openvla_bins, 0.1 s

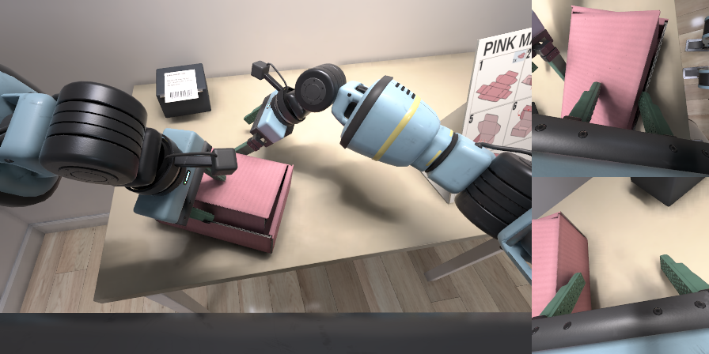R -52 -91 574, -70 29 66, 25 -76 60, 110. L -87 30 416, 28 31 91, -25 94 -24, 56. Base. Head 0 56. Camera 1275, 0 -56 -83

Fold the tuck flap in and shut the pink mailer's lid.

128 128 128 128 128 128 255 128 129 130 114 125 130 110 128 128 128 128 128
